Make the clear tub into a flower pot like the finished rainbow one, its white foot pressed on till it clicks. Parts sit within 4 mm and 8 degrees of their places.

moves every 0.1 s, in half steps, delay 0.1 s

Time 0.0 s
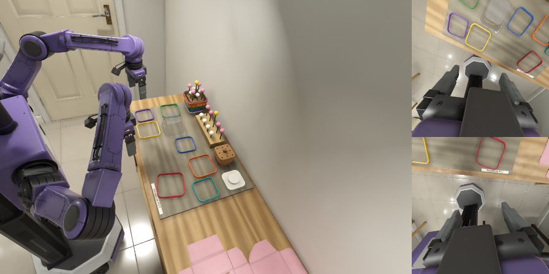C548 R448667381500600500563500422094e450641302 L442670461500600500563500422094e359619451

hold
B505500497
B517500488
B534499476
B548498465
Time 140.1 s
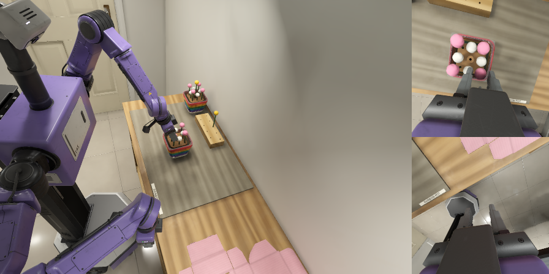C548 R478704313500600500510500400040e413656261 L488705430532594514540500408036e419592446

L522414525e474486565
L549434553500500502500e499500573
L575462579e526518573
L595486598
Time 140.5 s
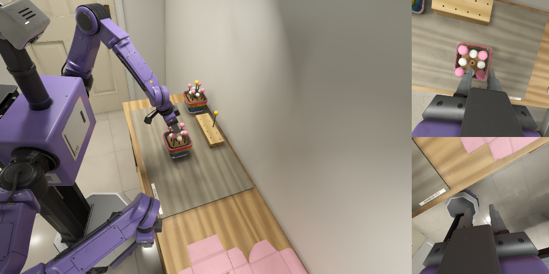C548 R478704312500600500510500400040e413656261 L491694434532594513540500408036e415590454

L604496605498500502500
L604500609
L603500611
L603500611500498502500
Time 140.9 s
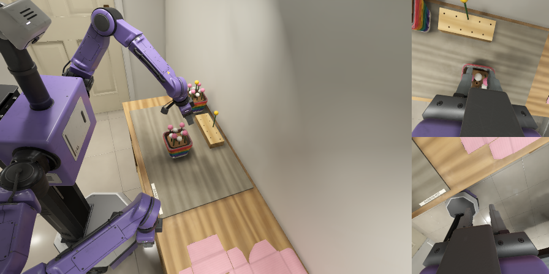C548 R479704313500600500510500400040e413656261 L506693448530595513540499408036e422595465

L605500611e558564558
L607500611
L606504609500500500500
L604510609500500500500
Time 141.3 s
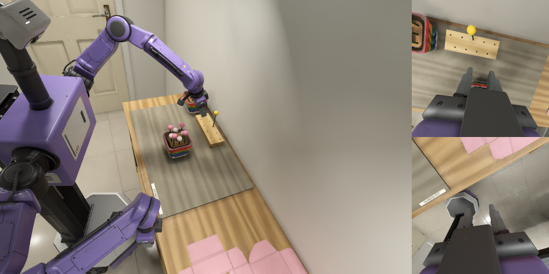C548 R478704313500600500510500400040e413656261 L522693464529595513541500409036e431604473

L597522602
L583540588500500500500
L565558567
L543574542
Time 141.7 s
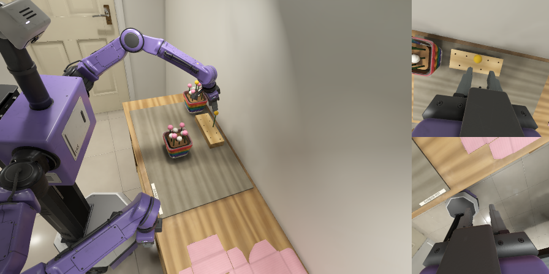C548 R478704313500600500510500400040e413656261 L536696479528595512541500409036e440617478

L524580523
L511576508
L504562501
L502540498
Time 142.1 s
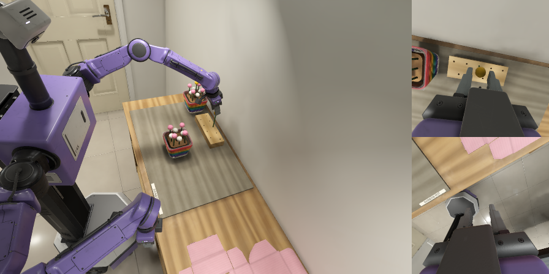C548 R478704313500600500510500400040e413656261 L540708483528595512541500409036e445627478

hold
hold
hold
hold
